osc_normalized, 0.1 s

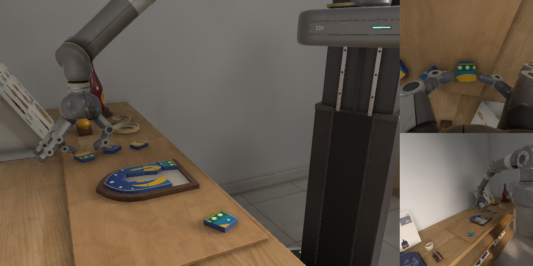R 470 -588 40, 3 0 -100, 97 -23 3, 49, tips 0 -37 158, 30 122 159, 0 35 160, -30 124 158. Camera 904 282 387, -70 -64 -31, -68 74 -1

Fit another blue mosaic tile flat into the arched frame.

[0.001, 0.000, -0.019, 0.000, 0.000, 0.000, 0.37, 0.000, 0.000, 0.000, 0.000, 0.000, 0.000, 0.000, 0.000, 0.000, 0.000, 0.000, 0.000]
